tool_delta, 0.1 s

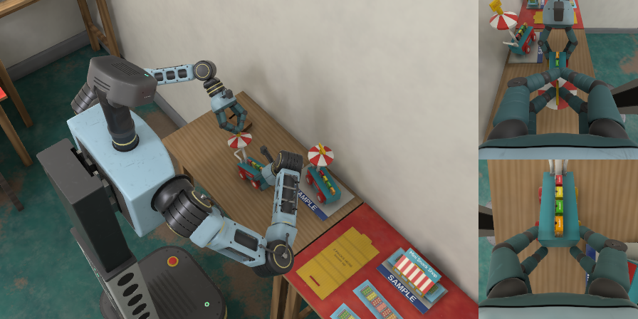R 70 1500 996, -27 90 35, 79 0 61, 49, tips 19 -31 130, 19 34 131, -19 27 131, -19 -25 130. L -25 1391 1121, 48 58 -66, -80 -1 -60, 0, tips 19 7 127, 19 -4 125, -19 -8 131, -19 6 131. Base. Camera 1578, -1 81 58, 100 2 0

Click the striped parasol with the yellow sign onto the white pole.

R500500500500500500485t500531489i502453478m502460478r502539478 L497500506500501500508t500506503i500491504m500504498r500496498 B500500500
